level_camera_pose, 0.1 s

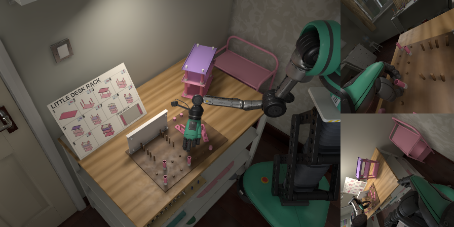R 773 898 1158, -86 13 -50, -26 72 64, 96, tips 15 -12 123, 21 106 124, 4 106 125, -13 107 122, -28 104 102. L 71 1100 805, -2 100 -7, 21 7 98, 23, tips 15 -28 124, 24 -67 125, 7 -66 125, -10 -40 66, -21 -39 60. Base. Camera 1152, -1 74 68, 100 1 0
R693724539414513450474572564096t500500500i500500500m500500500r500500500l500500500 L518775451498600493521507598023t500500500i500500500m500500500r500500500l500500500 B500500500

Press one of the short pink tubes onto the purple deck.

L518777451497600493521507598016t500497499i499502500m500502500l500500499
